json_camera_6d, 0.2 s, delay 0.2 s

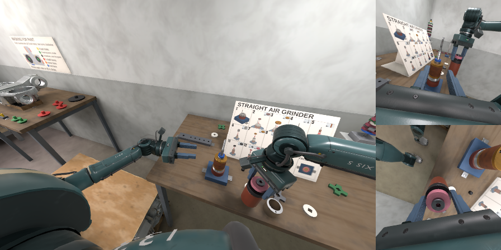R 236 203 420, 0 80 60, -31 -57 76, 59. L 23 111 526, 99 8 -9, -12 60 -79, 42. Base. Camera 558, 0 -80 -61
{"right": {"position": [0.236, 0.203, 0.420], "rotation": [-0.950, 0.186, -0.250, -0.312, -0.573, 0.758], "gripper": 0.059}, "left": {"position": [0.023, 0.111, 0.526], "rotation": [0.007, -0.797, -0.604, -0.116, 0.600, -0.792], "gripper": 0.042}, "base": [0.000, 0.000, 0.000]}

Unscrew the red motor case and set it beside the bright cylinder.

{"right": {"position": [0.242, 0.236, 0.440], "rotation": [-0.950, 0.187, -0.250, -0.312, -0.573, 0.758], "gripper": 0.049}, "left": {"position": [0.023, 0.111, 0.526], "rotation": [0.006, -0.797, -0.604, -0.116, 0.600, -0.792], "gripper": 0.042}, "base": [0.000, 0.000, 0.000]}
